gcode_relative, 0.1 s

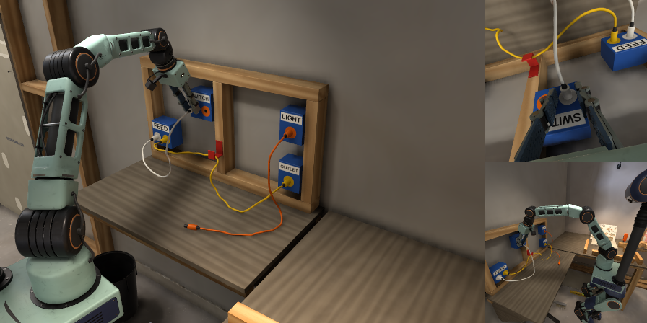R 670 278 291, 48 4 -88, -10 99 0, 35. Camera -232 -777 776, 66 60 -45, 66 -75 -1

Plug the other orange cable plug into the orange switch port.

G91 G1 X-3.5 Y-1.5 Z3.5 A0.0 B0.0 C0.0 S35.5
